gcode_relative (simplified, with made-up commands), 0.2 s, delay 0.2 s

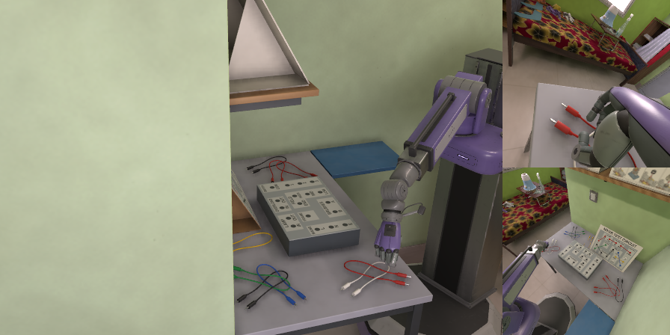R 596 212 840, -9 7 -99, 84 54 -4, 5, tips 18 30 104, 18 65 105, 6 36 87, -8 31 78, -18 32 71. Base. Camera 1789 1082 1928, -53 -71 -47, -80 60 0

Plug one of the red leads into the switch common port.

G91 G1 X-5.5 Y8.4 Z-14.8 A0.0 B0.0 C-0.7 S5.6
